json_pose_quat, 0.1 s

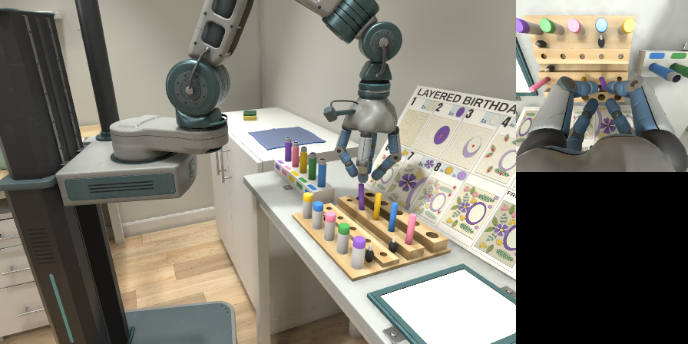R 553 -161 122, -1 0 -100, 52 86 0, 26, tips 0 -23 158, 23 0 158, 0 23 157, -23 0 157. Base. Camera 255 -813 406, 9 92 -38, 99 -11 -3
{"arm": {"position": [0.553, -0.161, 0.122], "rotation": [0.003, -0.268, -0.963, 0.000], "gripper": 0.026, "thumb": [0.000, -0.023, 0.158], "index": [0.023, 0.000, 0.158], "middle": [0.000, 0.023, 0.157], "ring": [-0.023, 0.000, 0.157]}, "base": [0.000, 0.000, 0.000]}

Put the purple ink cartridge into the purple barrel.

{"arm": {"position": [0.553, -0.160, 0.120], "rotation": [0.000, -0.268, -0.963, 0.000], "thumb": [0.000, -0.022, 0.158], "index": [0.022, 0.000, 0.158], "middle": [0.000, 0.023, 0.158], "ring": [-0.022, 0.000, 0.158]}}
